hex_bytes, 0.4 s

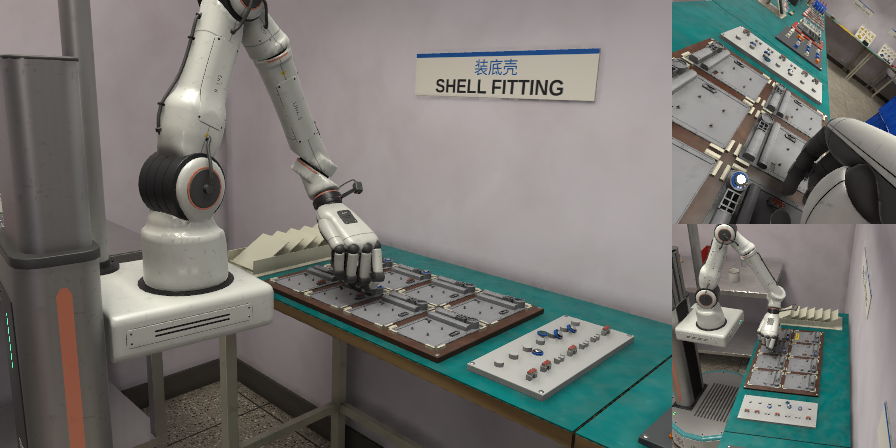R 54 438 1232, 1 100 0, 59 -1 -81, 9, tips 24 45 155, 25 87 157, 9 62 95, -14 59 84, -31 57 76. Base. Camera 456, 0 23 97, 100 -2 0

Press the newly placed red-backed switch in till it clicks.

7F07568818167FD800ECB8008008008008008008047EA8508027FB83D8097FC828800800800
